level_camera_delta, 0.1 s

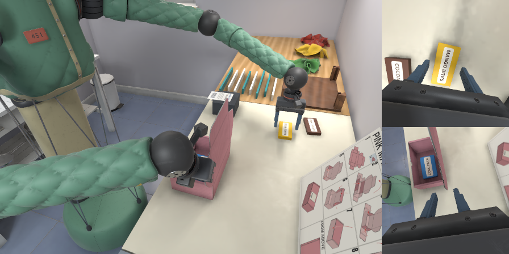R -6 496 440, 24 84 49, 93 -6 -36, 40. L 374 663 848, -6 98 -17, -95 0 31, 75. Base. Camera 699, -4 61 79, 100 6 0

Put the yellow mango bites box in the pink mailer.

R500500500 L499515500 B500500500
